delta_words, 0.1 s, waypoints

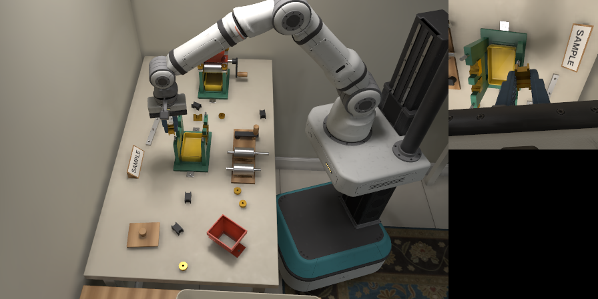R -173 965 879, 0 100 0, -99 0 -14, 19. Base. Camera 1142, 0 77 63, 100 1 0

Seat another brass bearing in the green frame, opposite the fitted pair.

R right 10 down 24 away 27 tipaway 1 cw 9 close 8 B500500500
